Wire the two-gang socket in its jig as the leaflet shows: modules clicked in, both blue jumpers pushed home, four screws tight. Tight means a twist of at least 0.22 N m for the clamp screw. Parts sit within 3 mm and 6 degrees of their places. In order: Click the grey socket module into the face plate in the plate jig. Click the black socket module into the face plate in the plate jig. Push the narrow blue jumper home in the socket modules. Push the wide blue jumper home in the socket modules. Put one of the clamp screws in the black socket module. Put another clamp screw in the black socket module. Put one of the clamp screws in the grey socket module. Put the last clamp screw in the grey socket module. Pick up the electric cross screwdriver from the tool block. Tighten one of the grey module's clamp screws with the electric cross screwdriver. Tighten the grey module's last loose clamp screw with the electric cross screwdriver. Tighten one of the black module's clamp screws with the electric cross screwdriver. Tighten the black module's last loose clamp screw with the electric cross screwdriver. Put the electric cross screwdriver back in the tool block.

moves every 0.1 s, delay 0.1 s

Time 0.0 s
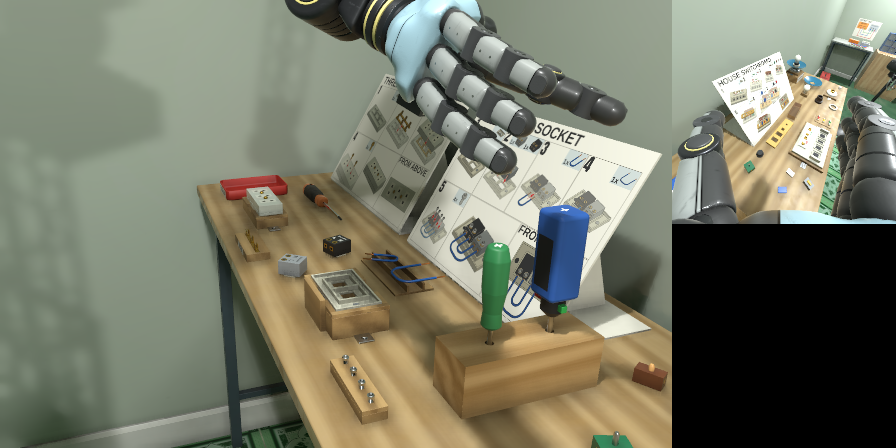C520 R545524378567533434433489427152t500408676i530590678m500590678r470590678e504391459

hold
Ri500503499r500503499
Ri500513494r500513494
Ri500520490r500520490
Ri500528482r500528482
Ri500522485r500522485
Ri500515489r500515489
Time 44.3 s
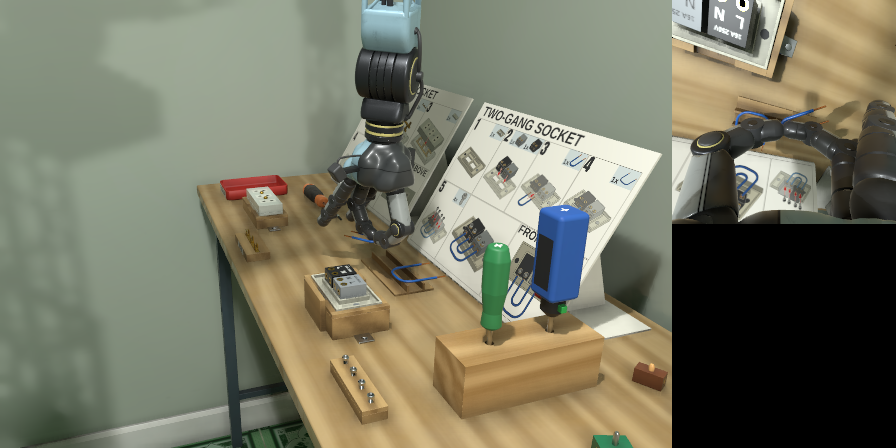C520 R512598489496600506454493588000t500488657i530609669m500508660r470609670e508415465

R481499480500536501500i500506495r500505496
R482499480499536500500i500505496r500505496
R480499481499536500500
R480498481500537500500
R481498480500537501500
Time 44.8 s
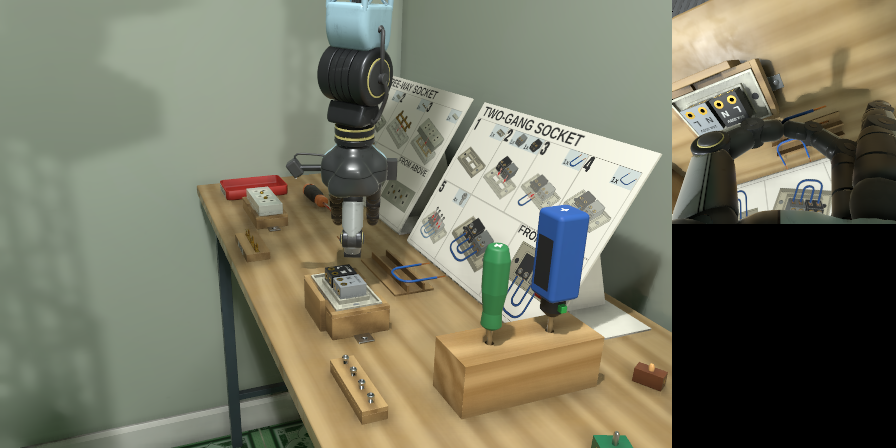C520 R504598480500600507512493599000t500488657i530611668m500508660r470612668e504413468

R482499480500537501500
R481499481500537501500
R480499481500537500500e511502489
R481498480500536500500e514504485
R481499479500536501500e516507482
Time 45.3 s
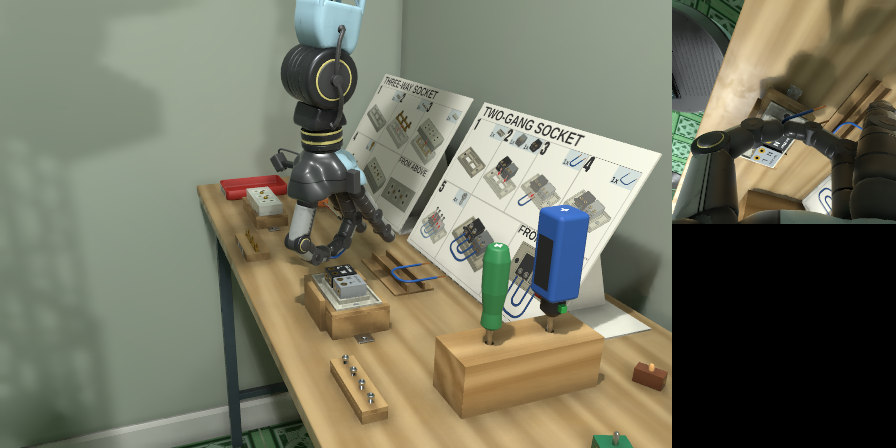C520 R494597470504600506572492569000t500488657i530612668m500508660r470612667e506413466

R481499481501536501500e517506481
R481499482501536500500e518509479
R481499479500531500500e519513476
R481501478500525501500e520515474
R487504483500515501500
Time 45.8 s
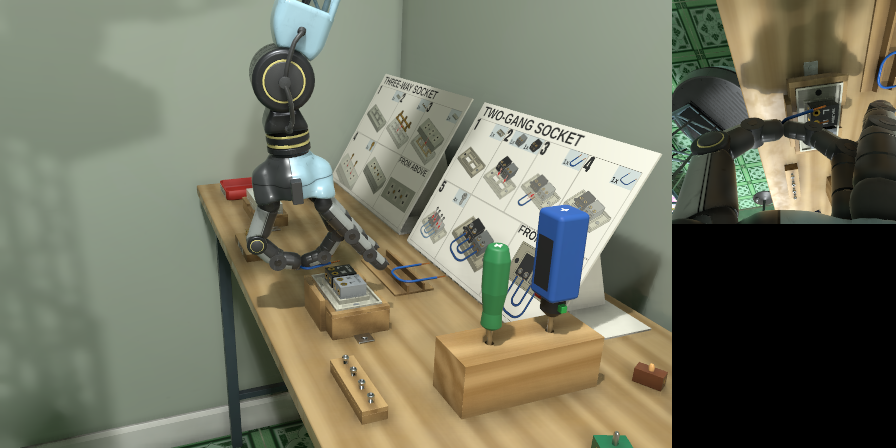C520 R484596459507600503599492513000t500488657i530612667m500508660r470612667e515417456

R493508488500507500500
R498507494
Rr500504497
R500500500i500502498m500497499r500502498
Ri500502499r500501499
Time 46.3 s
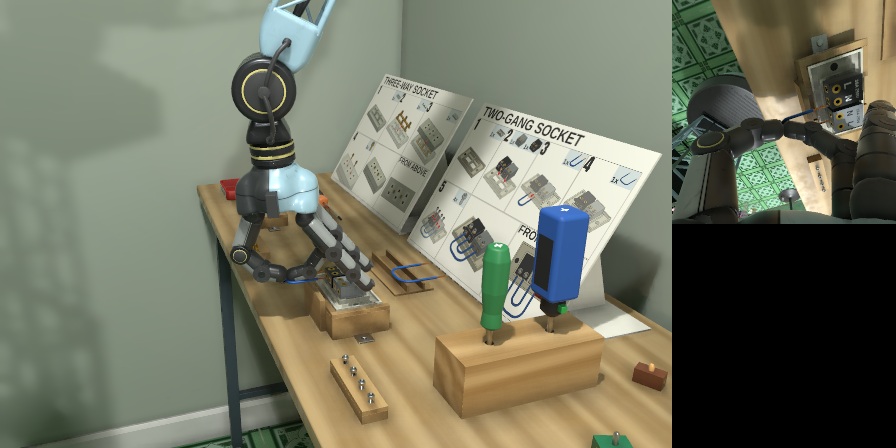C520 R481598454507600502600493498000t500488657i530612667m500508660r470612667e520422450

hold
R501502500t500501499i500504497m500498499r500504497
R501504500i500503498
R501505500r500506495
R501506500i500502499
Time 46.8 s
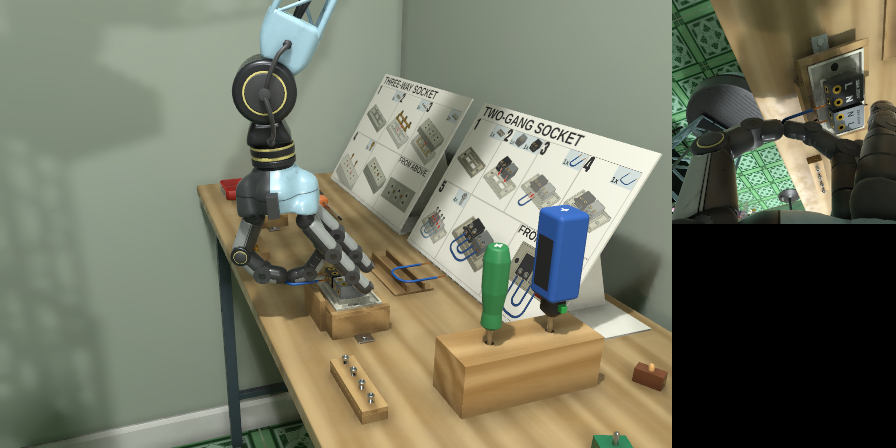C520 R481599454507600502600493499000t500488657i530614666m500507660r470610669e520423450

R501506500
R501505500
Rr500507495
hold
Rm500499500r500507495
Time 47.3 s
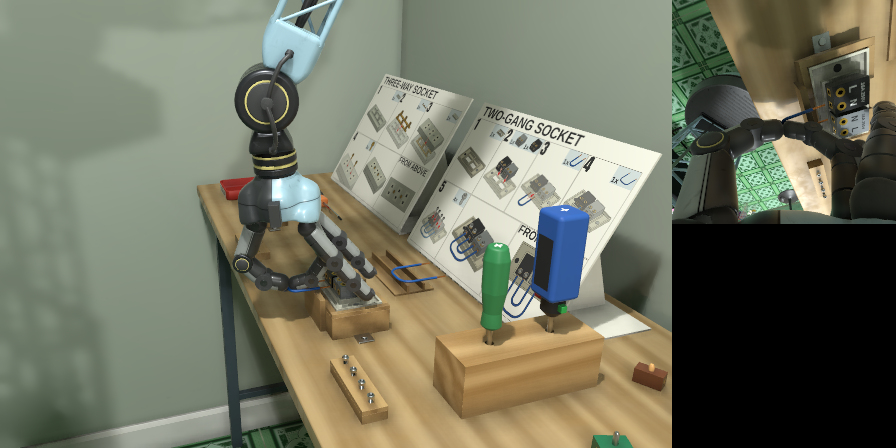C520 R481602454507600502600493499000t500488657i530615665m500507660r470611668e520426450

Rt500501500
Ri500501499r500502498
Rr500502498
hold
Ri500499500r500504497
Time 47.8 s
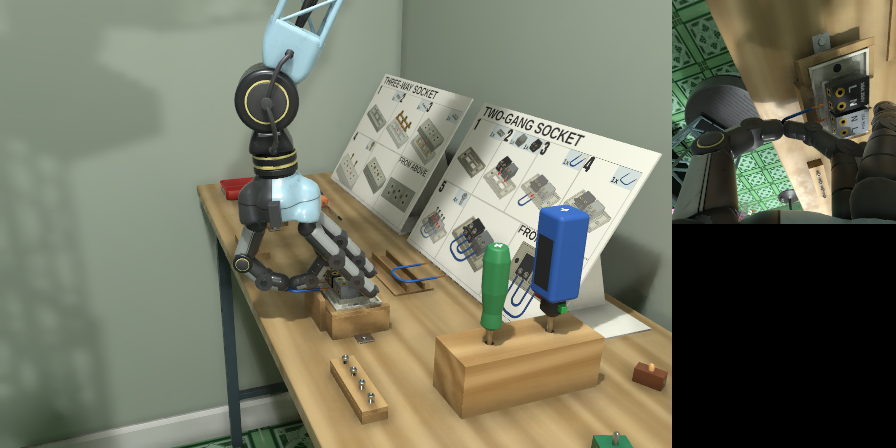C520 R481602454507600502600493499000t500488658i530616664m500508660r470615665e520426450

R500500500501501499500
R500501500502502496500
R501502499503503494500
R501502499503502495500
R502501500
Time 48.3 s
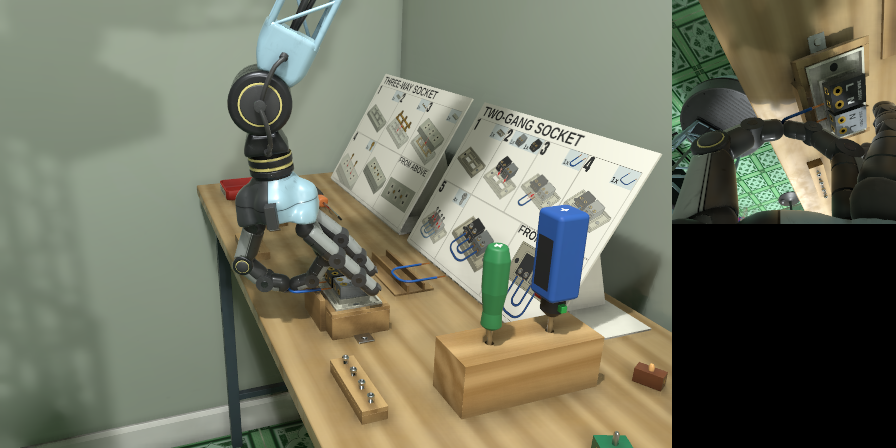C520 R482602454513599505599487495000t500488658i530615664m500508661r470619662e522429448

hold
hold
hold
hold
hold
hold
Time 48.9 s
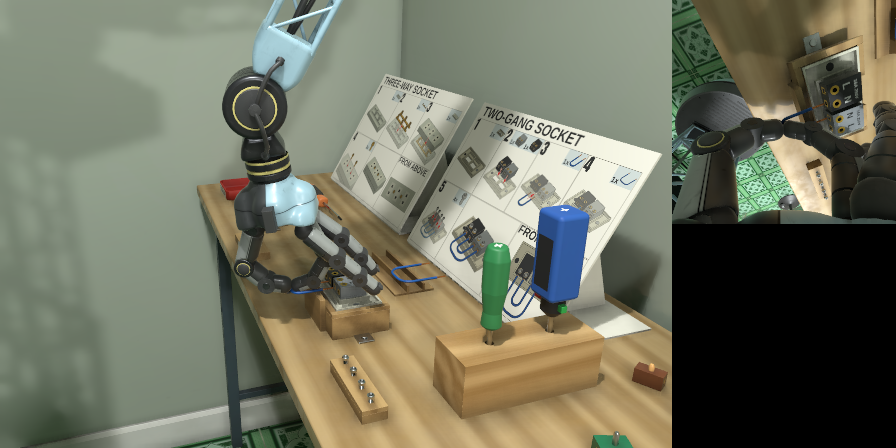C520 R482602454514599505599486495000t500488658i530615664m500508661r470619662e522429447

R501499501
R502499501
R503500501
R504500501
R506500502
R507499502
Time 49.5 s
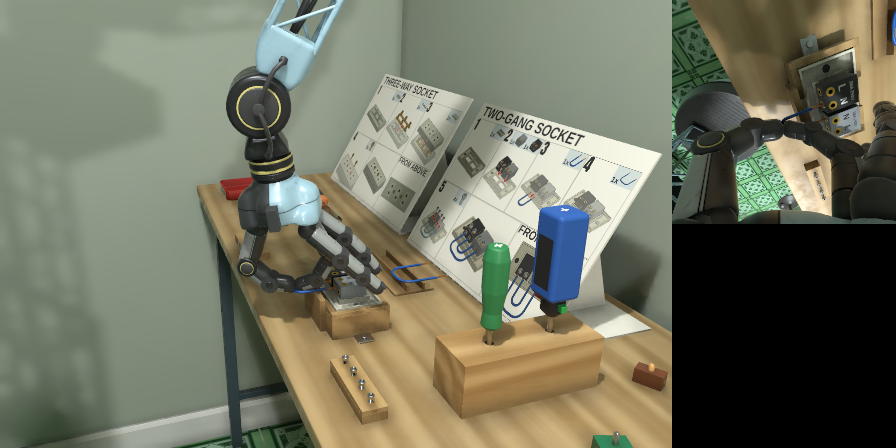C520 R484602455514599505599486495000t500488658i530615664m500508661r470619662e522429447

R507500502
R505500502
R503500501
hold
hold
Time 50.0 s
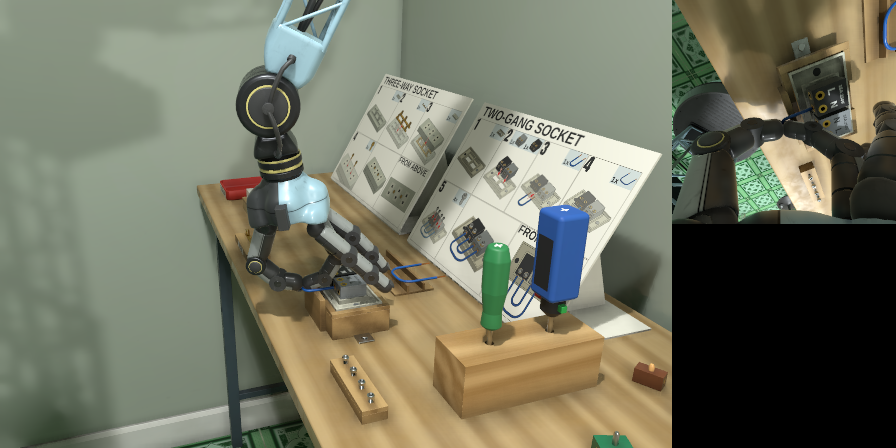C520 R486602455514599505599486495000t500488658i530615664m500508661r470619662e522427447

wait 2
Rt500499500m500499500
R499500500m500501500
Rm500502500
R499500500t500495500i500505496m500506500r500503497
R499500500t500494500i500507495m500507499r500504496
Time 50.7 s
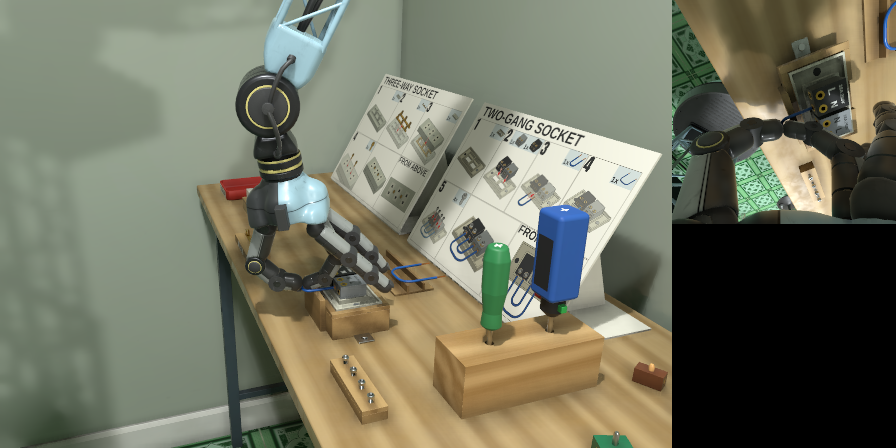C520 R486602455514599505599486495000t500487658i530615664m500509661r470619662e522427447

R499498500t500496500i500507495r500505496
R499495500i500505496
R499492500i500503498
R499488500i500502498r500505496
R500480501499503500500
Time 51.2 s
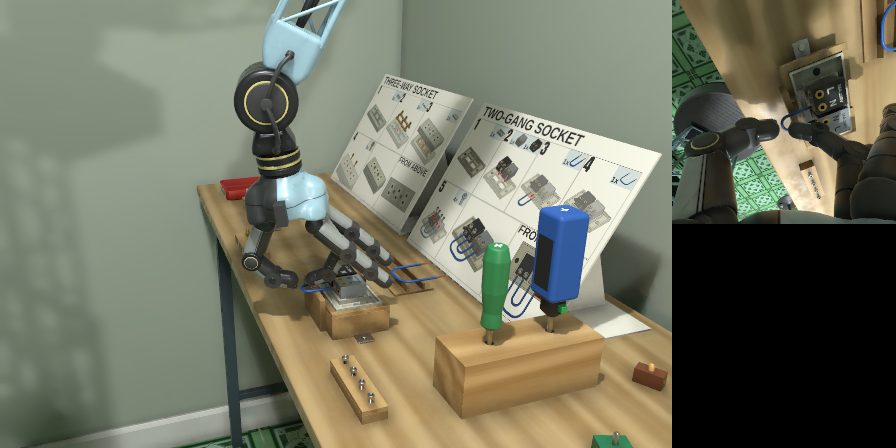C520 R486600455514599506599486495010t500482658i530623658m500515660r470621660e522426447

R504474504499508499500
R517477516498515498500
R530485527496521498500e480472523
R535494534496523498500e474479532
R533501533496522498500e472487535
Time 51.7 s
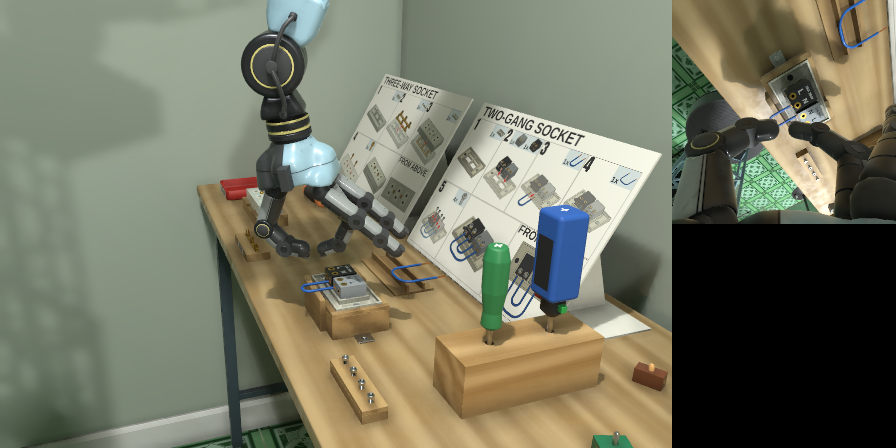C520 R494590463517599498595483472010t500482658i530624657m500516660r470625657e514411455

R531503531497519499500e470493537
R530503529497515499500e471496534
R529503529498511499500e483500520
R529505528499508499500e500508502
R534508530499505499500e511516492
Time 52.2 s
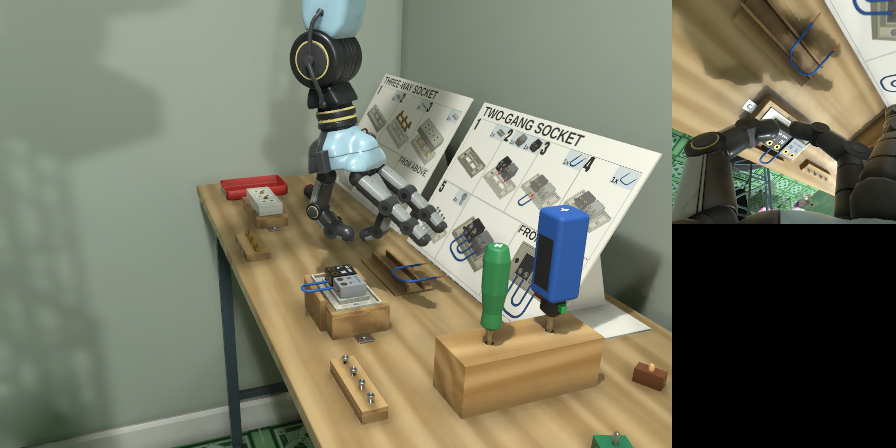C520 R509592478517598489583480447010t500482658i530624657m500516660r470625657e505411466

R535515530e514524490
R527526524e510534496
R516532515
R506530506
R502522501
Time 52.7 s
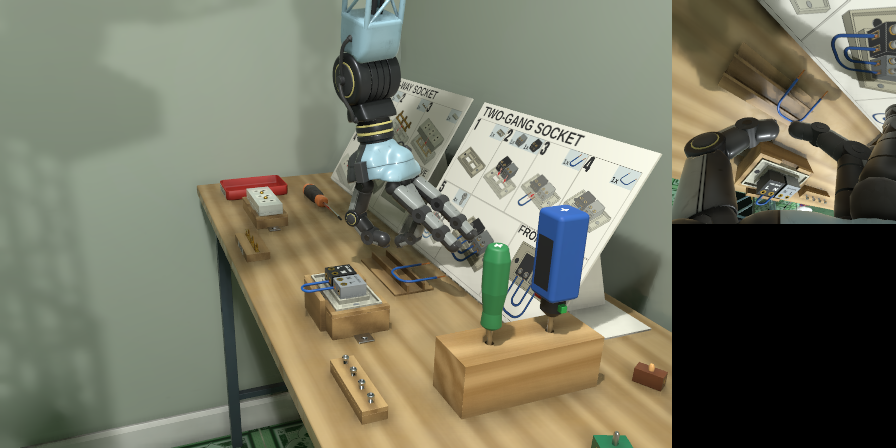C520 R522603490517598487581479445010t500482658i530624657m500516660r470625657e510427464

hold
R500503500501500500500
hold
hold
hold
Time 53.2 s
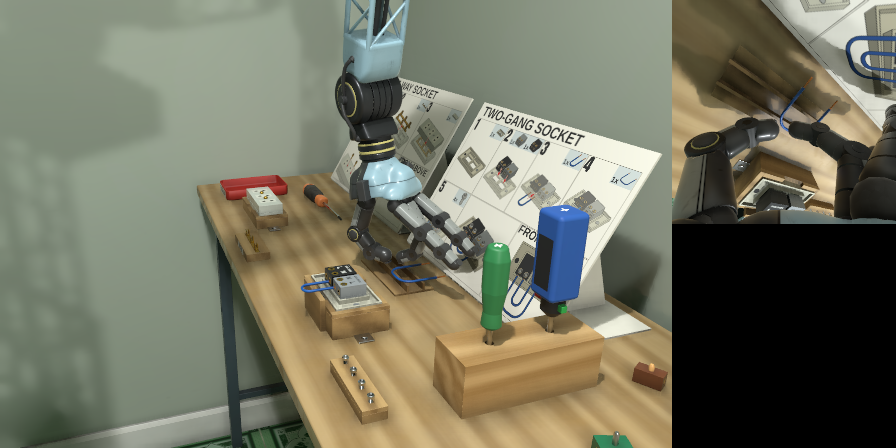C520 R523607490517598488581479445010t500482658i530624657m500516660r470625657e510429464

R500504500
R501509499500499500500
R501510499
R500507499
R499504500
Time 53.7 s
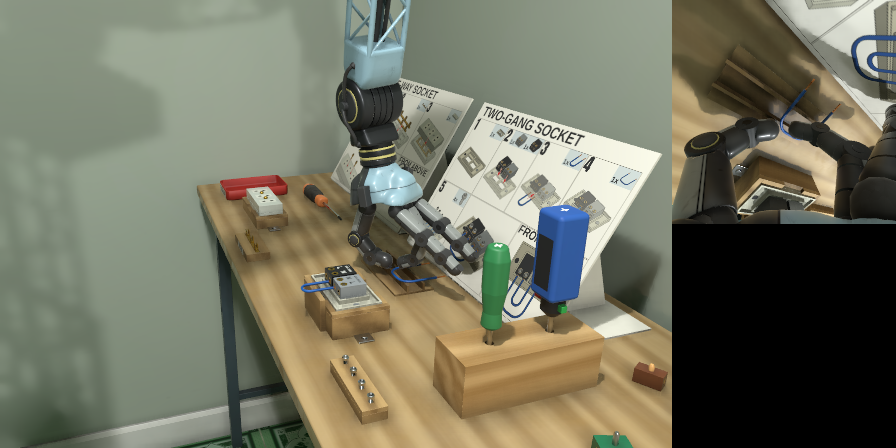C520 R523610490517598488581479446010t500482658i530624657m500516660r470625657e510432464

R500503500
hold
R500502499t500499502
hold
Rt500498503
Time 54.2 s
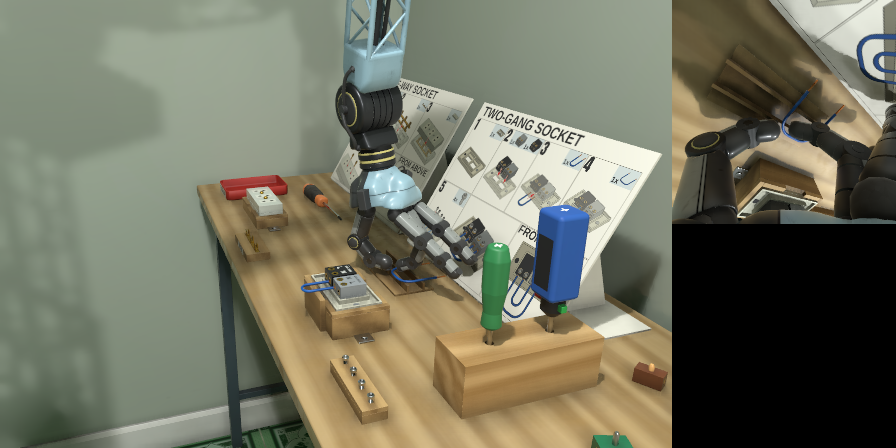C520 R523611490517598488581479446009t500484656i530624657m500516660r470625657e510433464

Rt500499502m500498500
Rt500503502m500495500
hold
Rt500503501m500495500
Rt500503501m500495500
Rt500503501
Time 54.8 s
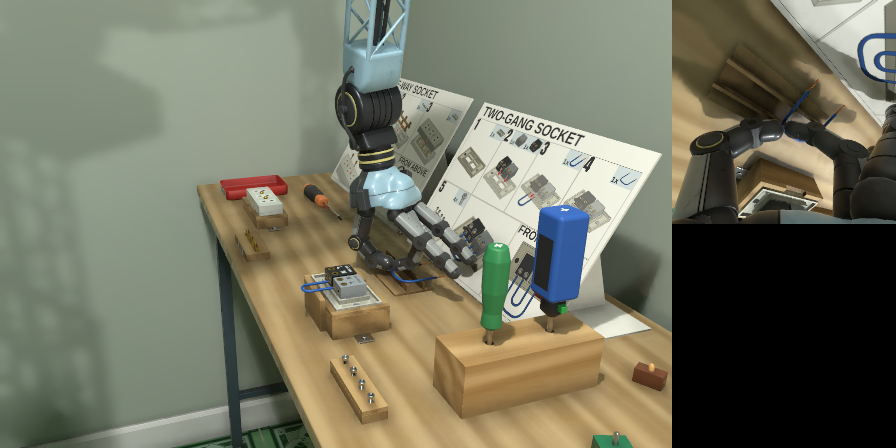C520 R522611490517598488581479446000t500488657i530624657m500510660r470625657e510433464

Rm500497500
Rt500500501m500499500
Rt500500499i500499502m500496497r500498502
Rt500502498i500494505m500492495r500494505
Ri500493506r500493506
Rt500503499i500491508m500491496r500493506
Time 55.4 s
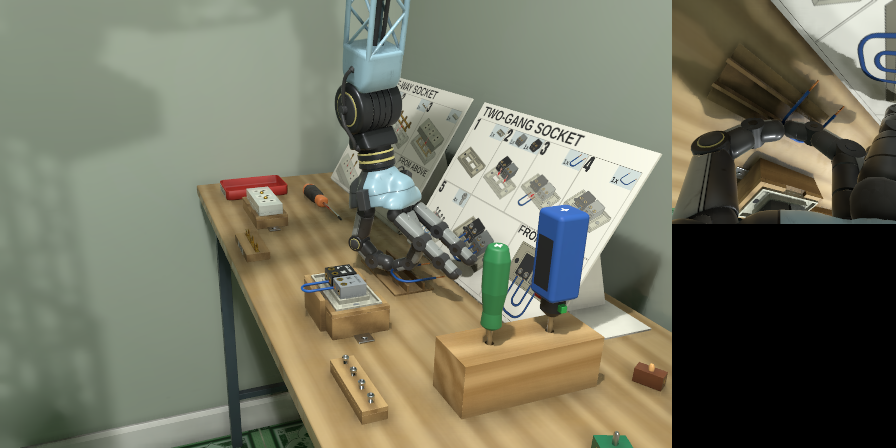C520 R522611490517598488581479446000t500488656i530624658m500509660r470623658e510433464

R501500499t500504499i500495504m500491495r500492506
R501498499i500496502m500490495r500492506
R501492500t500505498i500496503m500490494r500492505
R500484500t500504498i500496503m500491495r500492505
R500475500t500502499i500493504m500494496r500492505
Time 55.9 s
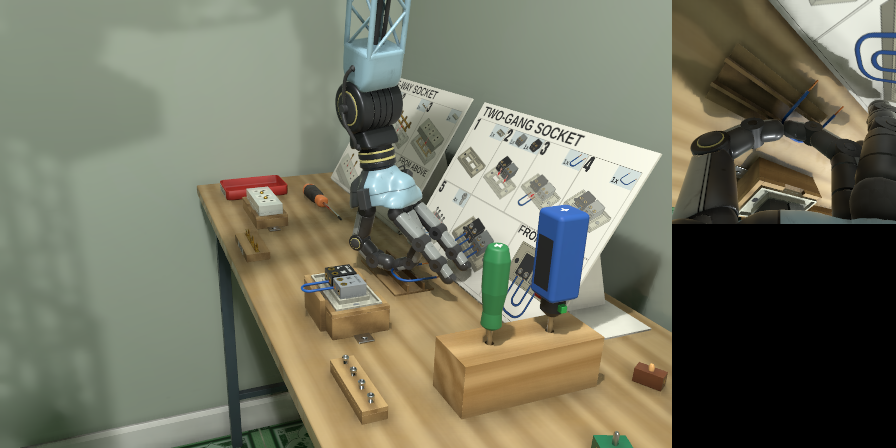C520 R523610490517598488581479446000t500488657i530611668m500508661r470611668e510432464

R500473500i500499501m500495497r500493504
R500481500
Ri500501499r500498501
Ri500501499r500498501
Ri500503498r500499500
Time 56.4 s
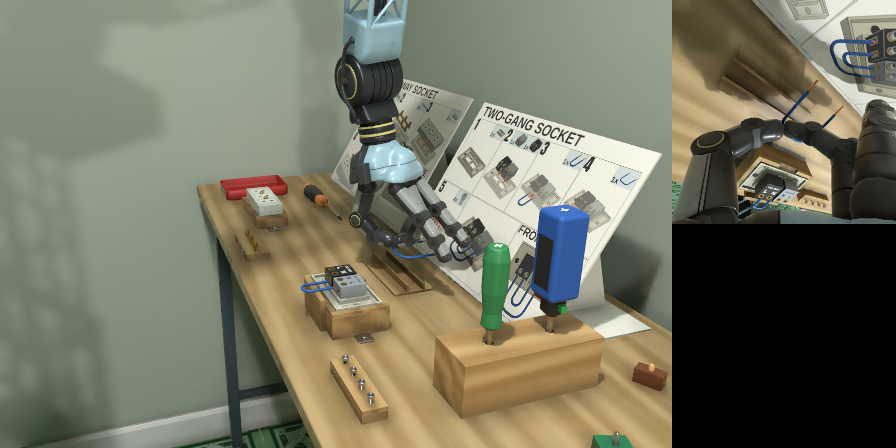C520 R523600490517598488581479446000t500488657i530607671m500508661r470602673e510423463

hold
Ri500506496r500501499
R500498500
R499489499
R495479497i500501499
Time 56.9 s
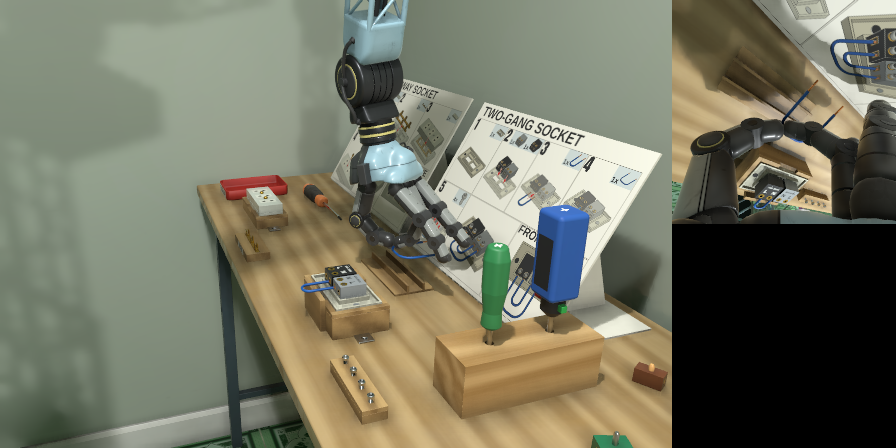C520 R523600490517598488581479446000t500488657i530611668m500508661r470602673e511423463

R483476490
R470482481500499499500
R461490475
R457496473
R456499470
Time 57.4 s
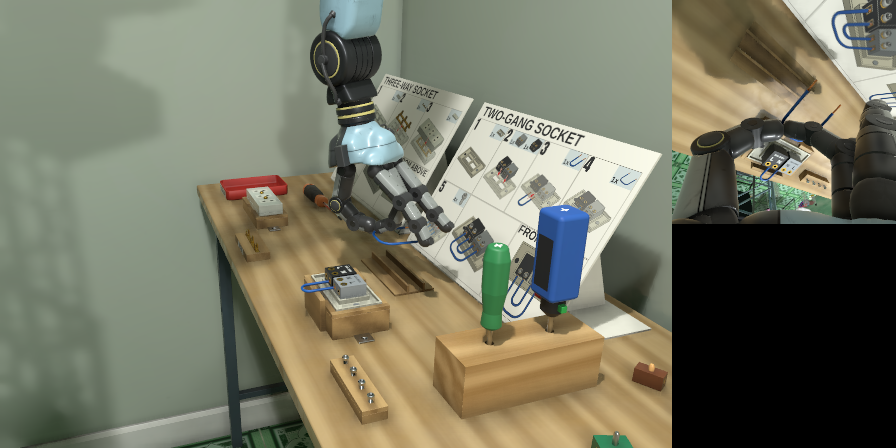C520 R510591482518598489582479446000t500488657i530608670m500508661r470602672e503410468

R458499469
R457499470499499500500
R456499471e511511490
R457500472500499499500e511515491
R460502472e509517494
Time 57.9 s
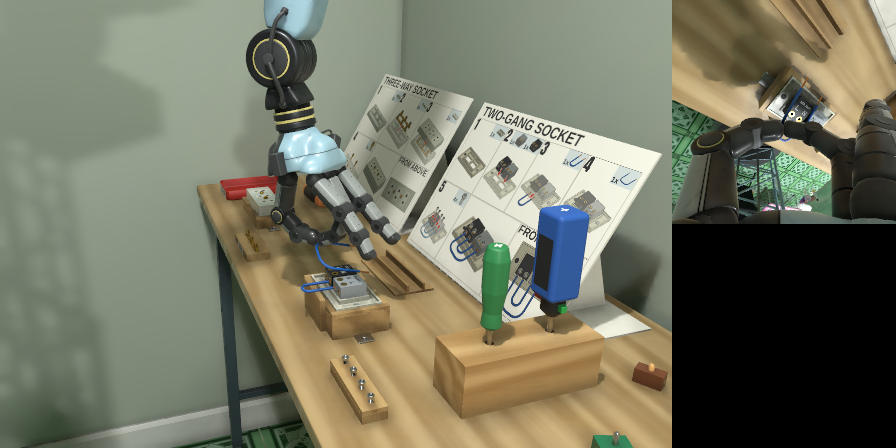C520 R490590468519598488582478447000t500488657i530608670m500508661r470602672e506411466

R467508477i500503498r500499501e507522497
R476514483i500504497
R490518490r500500501
R501517497r500501500
R504511501m500495497
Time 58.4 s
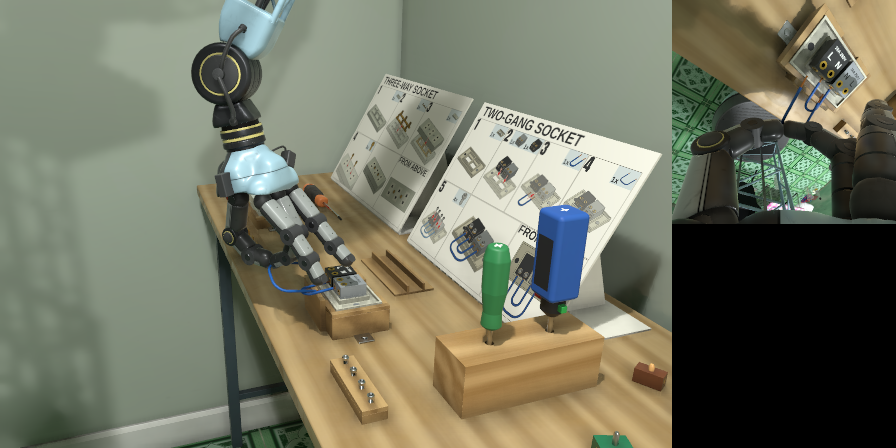C520 R475595457520597489582477448000t500488657i530609670m500508660r470602673e509422464

R501504500m500496498r500501499
hold
hold
R501503500t500502499
R501507500i500505496m500497498r500502499
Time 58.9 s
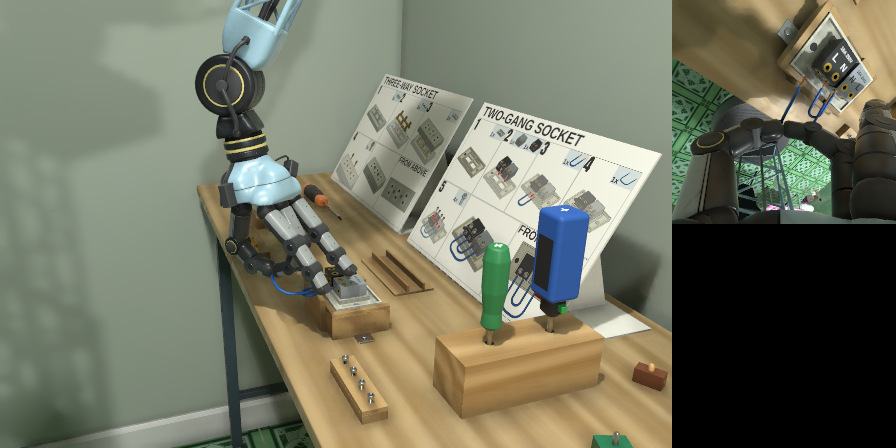C520 R476598457519597489582478448000t500488657i530608670m500507660r470603672e510425464

R502509500i500507495r500504498
R502508500m500498499r500505497
R500505500i500507494r500504497
hold
R500500500
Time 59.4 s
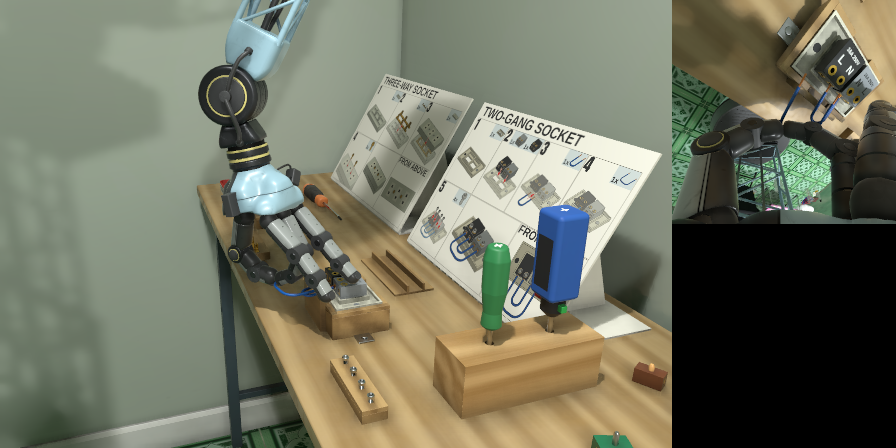C520 R477601457519597489582478448000t500488657i530612667m500507660r470608670e510428464

hold
hold
R499498500i500506495r500501499
R498496500500501500500
R500498499500507500500
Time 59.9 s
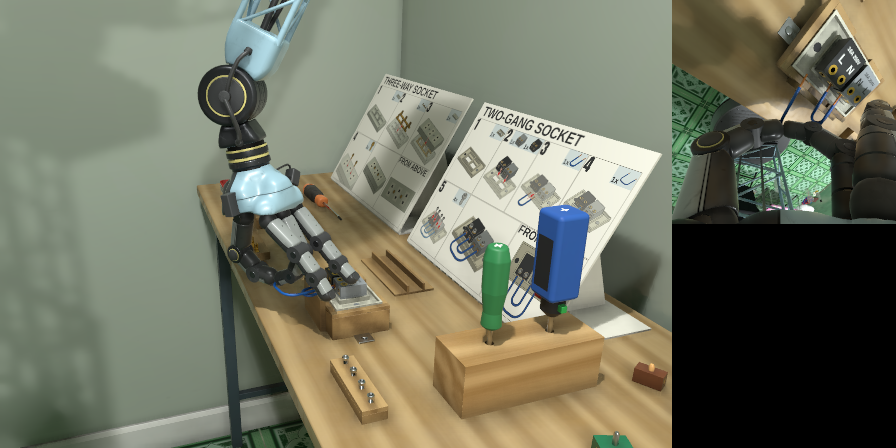C520 R477601458519597489582478448000t500488657i530610669m500507660r470609668e510428464

R502500499500513499500
R504502499501514499500
R504502500501513499500
R503503500500508500500
R502503501
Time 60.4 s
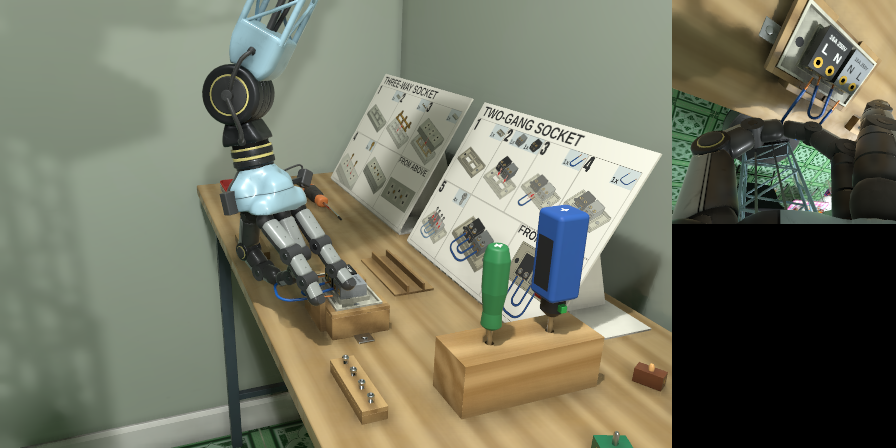C520 R478602457518597485569477431000t500488657i530610669m500507660r470610668e513429461

hold
hold
hold
hold
hold
R498500503
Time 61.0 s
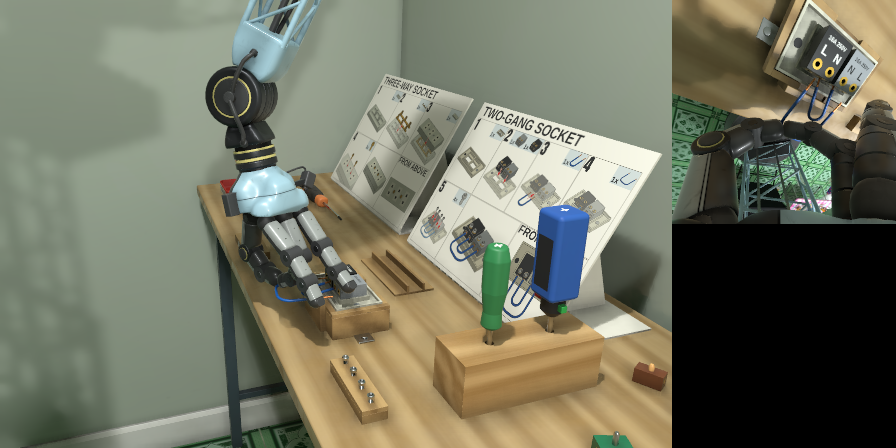C520 R478602457518597485569477431000t500488657i530610669m500507660r470610668e512429461

R496500505
R497500506
R499500506
R500500506
R499500506
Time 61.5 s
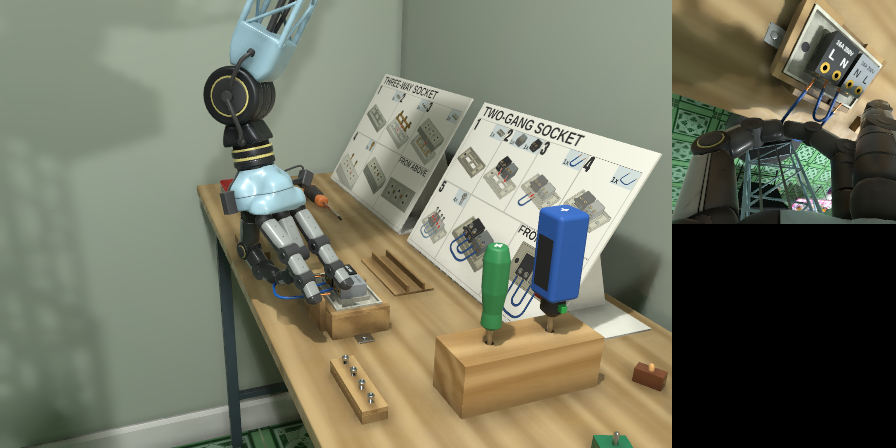C520 R477602460518597485569477431000t500488657i530610669m500507660r470610668e511429463

R499500506
R500499505
hold
hold
hold
